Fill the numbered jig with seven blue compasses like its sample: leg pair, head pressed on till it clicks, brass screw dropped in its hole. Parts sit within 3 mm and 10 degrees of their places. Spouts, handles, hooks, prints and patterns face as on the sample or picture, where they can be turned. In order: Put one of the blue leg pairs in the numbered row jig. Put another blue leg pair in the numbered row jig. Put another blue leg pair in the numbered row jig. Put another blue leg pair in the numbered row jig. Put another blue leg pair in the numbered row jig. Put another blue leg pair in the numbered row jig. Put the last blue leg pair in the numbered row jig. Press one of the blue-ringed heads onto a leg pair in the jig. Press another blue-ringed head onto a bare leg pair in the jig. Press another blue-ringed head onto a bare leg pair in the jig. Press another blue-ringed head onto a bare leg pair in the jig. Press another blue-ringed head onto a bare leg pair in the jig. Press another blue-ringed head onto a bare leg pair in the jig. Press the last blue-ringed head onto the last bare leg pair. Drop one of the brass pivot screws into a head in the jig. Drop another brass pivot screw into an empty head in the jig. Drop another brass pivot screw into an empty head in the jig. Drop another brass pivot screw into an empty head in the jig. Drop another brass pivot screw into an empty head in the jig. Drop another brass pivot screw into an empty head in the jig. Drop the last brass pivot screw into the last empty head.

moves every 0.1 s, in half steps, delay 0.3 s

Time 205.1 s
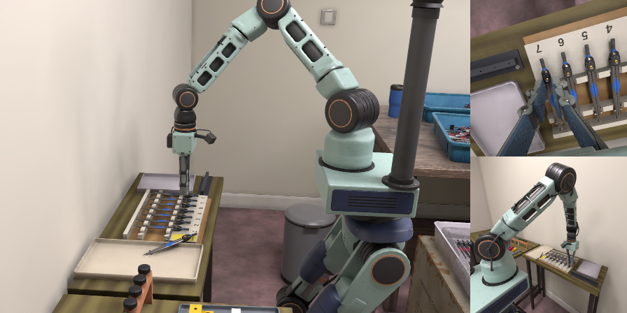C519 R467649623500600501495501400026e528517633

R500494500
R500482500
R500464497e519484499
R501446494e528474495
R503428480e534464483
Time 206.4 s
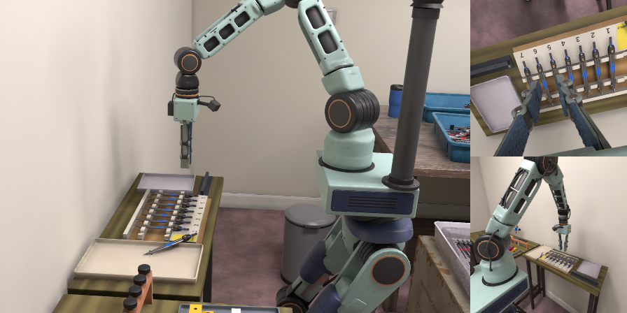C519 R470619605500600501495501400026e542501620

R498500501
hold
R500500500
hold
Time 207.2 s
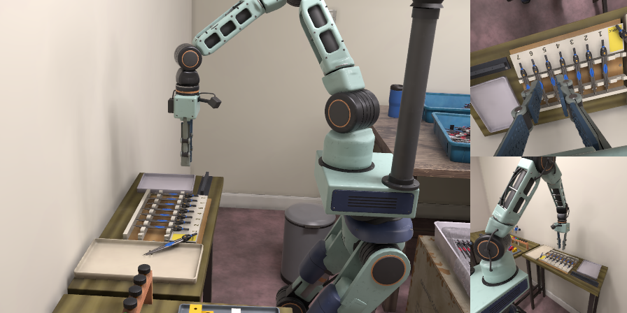C519 R470618605500600500495500400026e542501620

hold
hold
hold
hold
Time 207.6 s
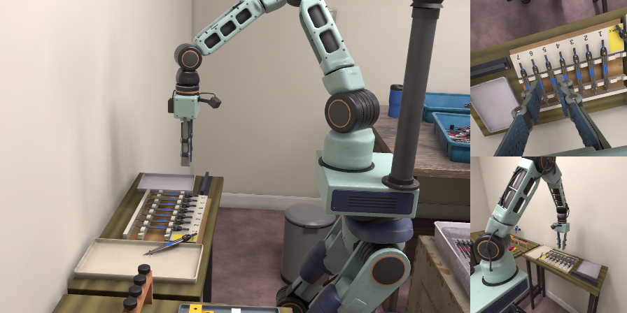C519 R470618605500600500495500400026e542501620

done
